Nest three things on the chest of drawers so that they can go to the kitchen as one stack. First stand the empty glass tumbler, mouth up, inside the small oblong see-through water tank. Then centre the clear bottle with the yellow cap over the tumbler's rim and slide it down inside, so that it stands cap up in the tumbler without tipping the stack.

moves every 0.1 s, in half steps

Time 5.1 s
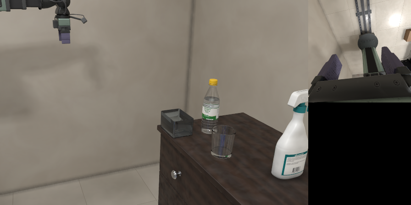C519 R395552623500600500539500408094e373503610

hold
B503500500
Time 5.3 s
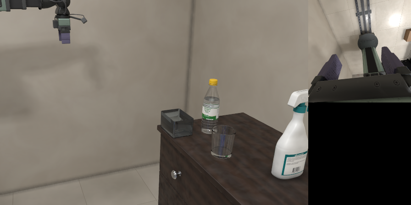C519 R395552623500600500539500408094e373503610

B511500500
B523500500
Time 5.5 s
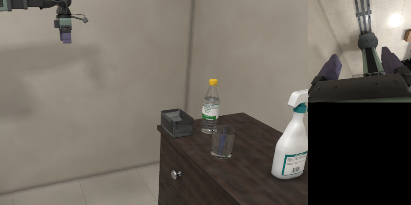C519 R397552624500600500539500408094e375503611

B534500500
B544500500
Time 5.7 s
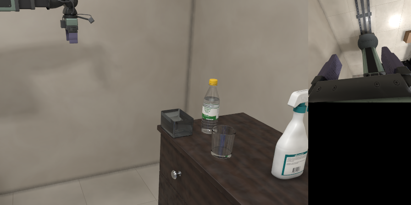C519 R405552627500600500539500408094e382503613

B552500500
B558500500
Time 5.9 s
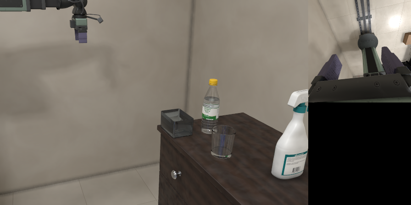C519 R416552632500600500539500408094e392503618

B562500501
B564500501
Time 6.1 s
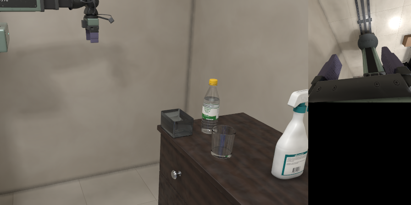C519 R430552638500600500539500408094e405503623

B564500500
B562500500
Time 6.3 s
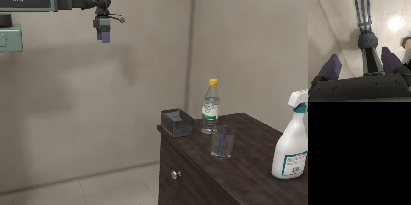C519 R443552643500600500539500408094e418503629

B559500500
B553500500
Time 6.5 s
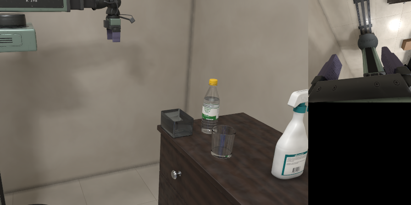C519 R455552649500600500539500408094e431503634

B545500500
B536500500
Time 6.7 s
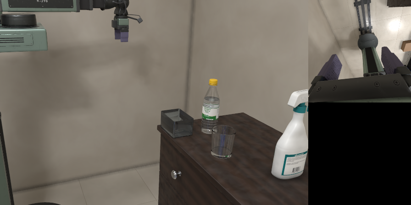C519 R464552652500600500539500408094e440503638

B527500500
B516500500
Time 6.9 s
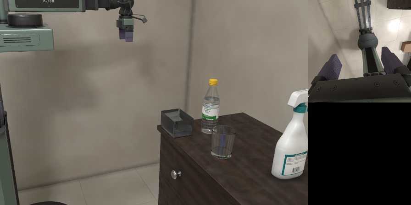C519 R469552654500600500539500408094e446503641

hold
hold
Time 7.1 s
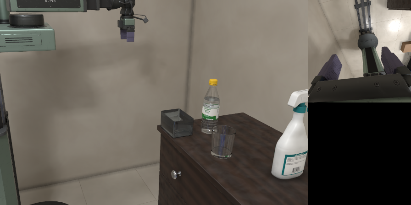C519 R469552654500600500539500408094e448503641

hold
hold
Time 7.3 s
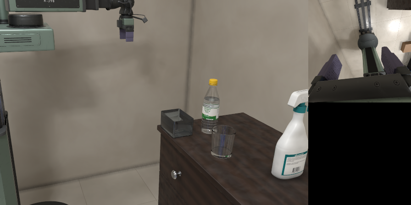C519 R469552654500600500539500408094e447503641

hold
hold
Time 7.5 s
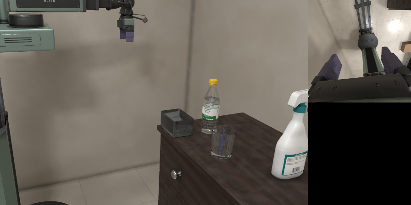C519 R469552654500600500539500408094e448503641

R509500479500502500500
R524500457501506497500
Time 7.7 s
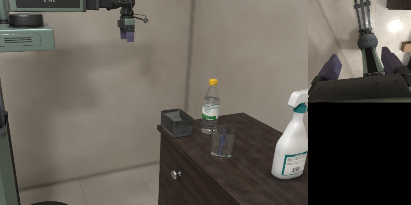C519 R470552651500600500538500407094e448503640

R537500433502510495500
R544500417502512495500
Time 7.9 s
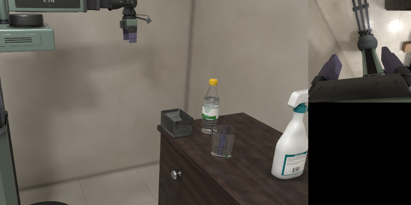C519 R475552643502600501534501406094e451503634

R549500409500514496500
R552500406500514494500
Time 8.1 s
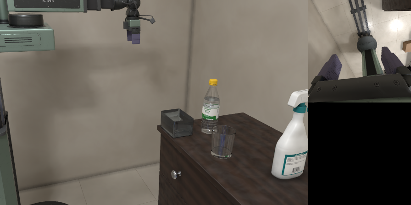C519 R481552633504600502529501404094e454503625

R552500404500514494500
R552500404500514494500
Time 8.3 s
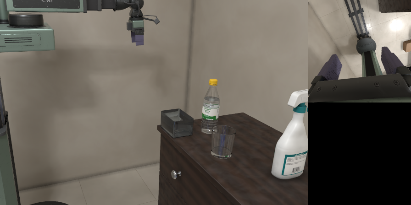C519 R486552622506600502524501403094e458503617

R552500406500514494500
R552500404500516494500
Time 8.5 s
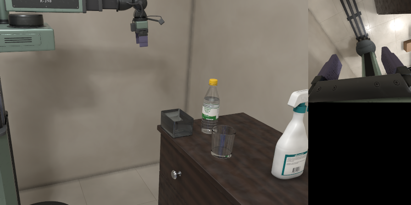C519 R492552612508600502518501402094e462503609

R552498404500516494500
R553498403499514492500
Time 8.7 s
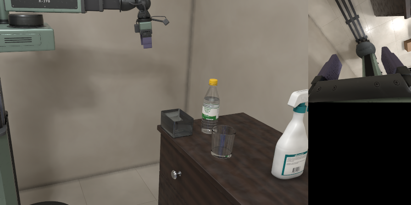C519 R498551601511599502512501401094e467503600

R553498403499514492500
R552498406500514494500
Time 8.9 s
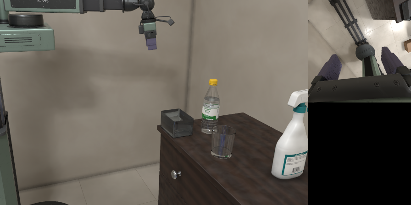C519 R504551591514599502507501400094e471503592

R552498406498514494500
R552498404498514494500
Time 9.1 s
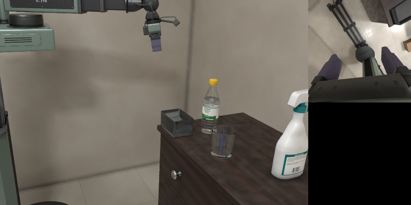C519 R509551580516599501502500400094e476503584

R553498403500514494500
R553498403500514494500
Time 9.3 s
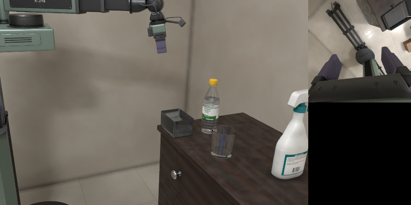C519 R515551569518598500497501400094e481503575

R552498404497514493500
R552498404497514493500
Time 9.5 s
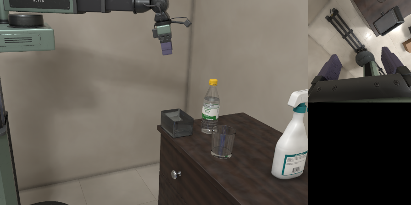C519 R521551559520598499491500400094e485503567

R552498404498516494500
R554498405498516494500
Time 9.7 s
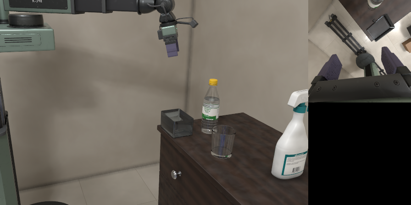C519 R527551548522597497485500401094e490503558

R554498405497514493500
R552498404498514494500
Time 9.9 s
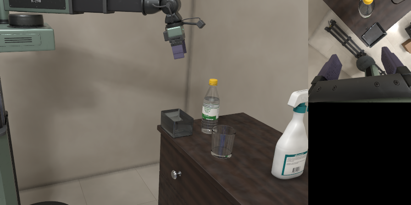C519 R532550538524597495480500402094e496503550

R552498404498514494500
R553496403497514493500
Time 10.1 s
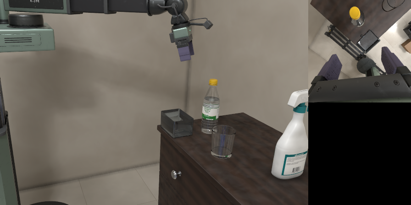C519 R538550527526596494475500403094e501503541

R552496404497514493500
R552496404498514494500
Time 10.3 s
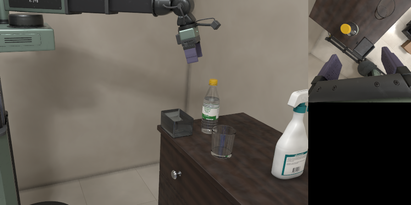C519 R544550516528596491470500405094e506503532

R552496404498514494500
R552496406498514494500
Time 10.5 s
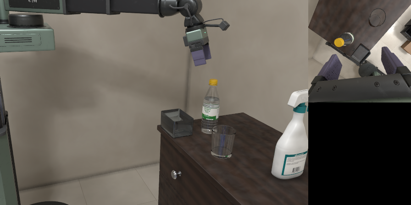C519 R550549505529595490465501406094e511503523

R552496406496514495500
R552496404496514495500
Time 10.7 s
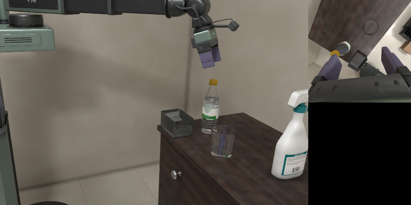C519 R556549495530594487460500408094e517503514

R549496407495514493500
R546496412495514493500
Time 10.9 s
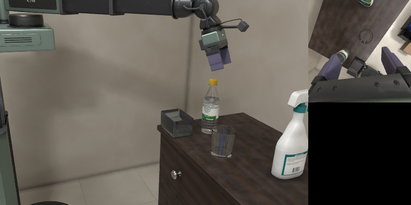C519 R561549484532593484455500411094e522503506

R536496431499510496500
R526498454499506496500
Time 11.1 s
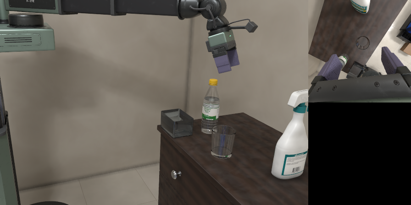C519 R565548477532593483452500412094e527503499

R512498476
hold
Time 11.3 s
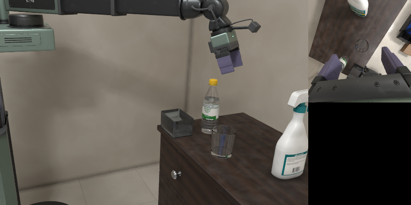C519 R566548476533593482451500413094e528503497

hold
hold
hold
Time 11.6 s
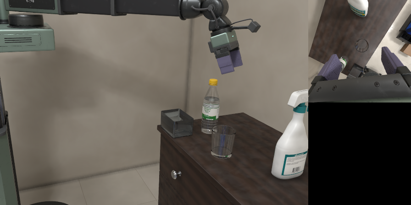C519 R566548476533593482451500413094e528503497

R501506502
R500516500e503516501
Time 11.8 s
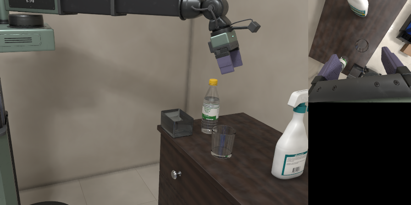C519 R566549476533593482451500413094e528503497

R500528500e500528500
R500538500e502536499
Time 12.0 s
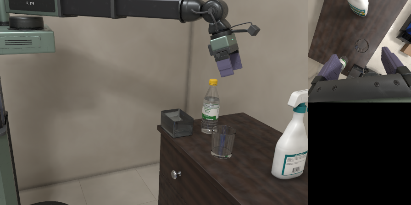C519 R566552476533593482451500413094e528506497

R500548500e504542499
R500556500e506544498
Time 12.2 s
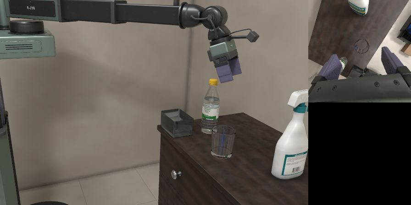C519 R566556476533593482451500413094e528511497

R500556500e506544498
R500556500e504542499
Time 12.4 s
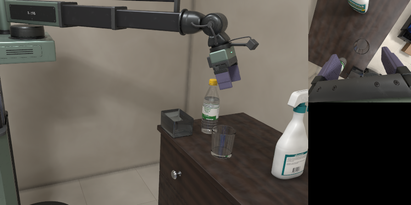C519 R566562476532593482451500413094e528516497

R500554500e502542499
R500556500e502542499
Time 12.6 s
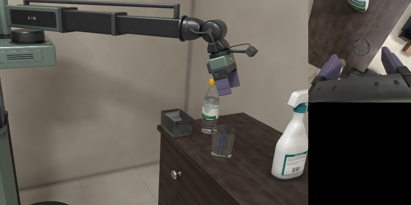C519 R566567476532593482451500413094e528521497

R500554500e502542499
R500554500e502542499
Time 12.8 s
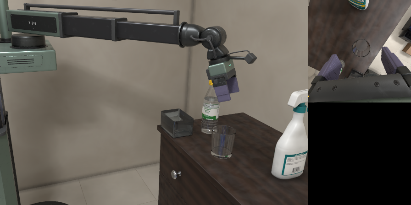C519 R566572476532593482451500413094e528526497

R500554500e502542499
R500556500e502542499
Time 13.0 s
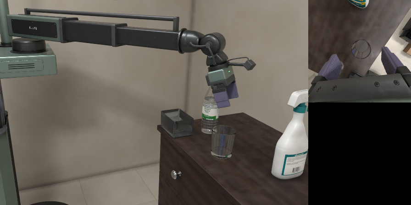C519 R566577476532593482451500413094e528531497

R500556500e502542499
R500554500e502542499
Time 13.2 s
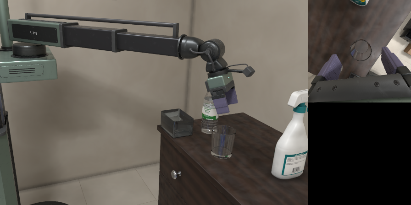C519 R566582476532593483451500413094e528536497

R500554500e502542499
R500554500e502542499
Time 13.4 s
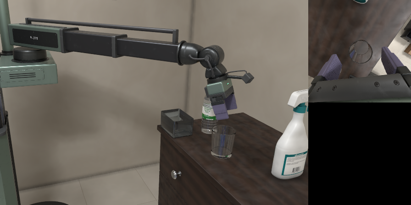C519 R566587476532593482451500413094e528541497

R500550500e501542502
R500540500e497542503
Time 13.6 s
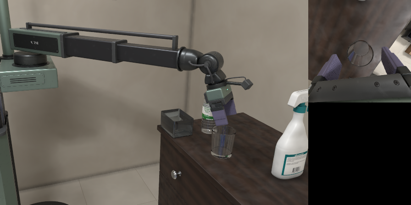C519 R566592476532593482451500413094e528546497

R500526500e499528503
R500510500500502500500
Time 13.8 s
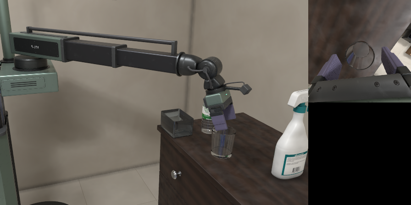C519 R566595476533593482451500413094e528550497

hold
hold
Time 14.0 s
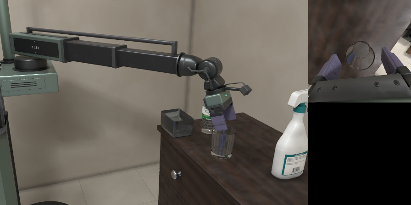C519 R566595476533593482451500413094e528550497

hold
hold
R500510500e500510500
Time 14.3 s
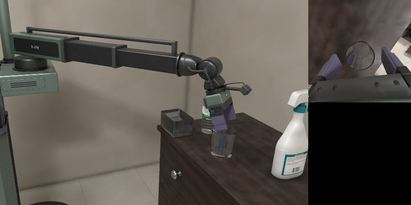C519 R566595476532593482451500413094e528550497

R500526500e500526500
R500540500e500538500
